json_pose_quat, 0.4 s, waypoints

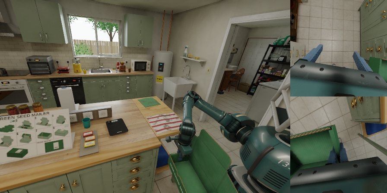R 421 -175 170, -1 -1 -100, 2 -100 1, 9. L 471 252 263, 50 0 -87, 1 -100 1, 98. Base. Camera 747 263 770, -20 -89 -42, -98 19 6
{"right": {"position": [0.421, -0.175, 0.170], "rotation": [0.006, 1.000, 0.008, -0.005], "gripper": 0.009}, "left": {"position": [0.471, 0.252, 0.263], "rotation": [0.002, 0.967, 0.004, 0.257], "gripper": 0.098}, "base": [0.000, 0.000, 0.000]}

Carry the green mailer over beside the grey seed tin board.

{"right": {"position": [0.420, -0.174, 0.170], "rotation": [0.005, 1.000, 0.008, -0.005], "gripper": 0.000}, "left": {"rotation": [0.003, 0.966, 0.004, 0.257]}, "base": [0.038, 0.046, -0.108]}
